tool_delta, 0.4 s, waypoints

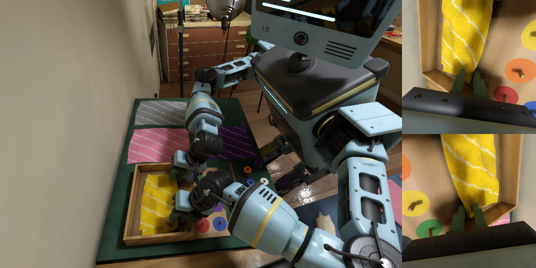R -57 609 382, -50 87 -4, -86 -50 -9, 20. L -39 606 238, -50 86 -4, 86 50 8, 20. Base. Camera 643, 4 70 71, 100 -6 0

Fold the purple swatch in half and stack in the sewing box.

R500502469507500500506 L501499469493500500506
